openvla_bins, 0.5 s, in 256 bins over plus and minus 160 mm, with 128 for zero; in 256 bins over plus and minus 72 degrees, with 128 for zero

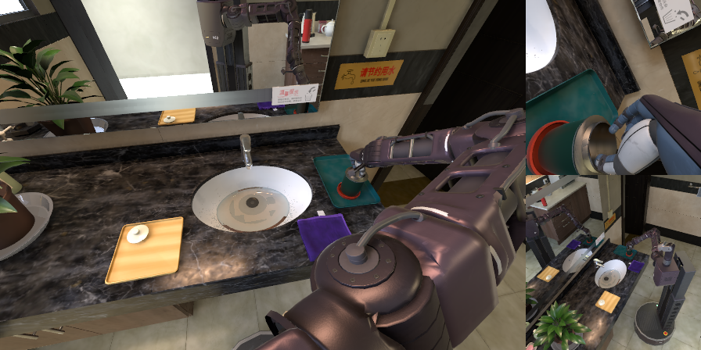R 337 -18 733, 33 59 73, -20 -72 67, 18, tips 12 17 104, 13 61 105, 6 36 61, -8 34 55, -18 33 49. Base. Head -44 46. Camera 638, 0 -69 -72

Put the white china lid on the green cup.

125 117 115 128 127 127 79 128 125 128 127 132 128 128 128 129 128 128 129 128 128 128 128 128 128 128 128
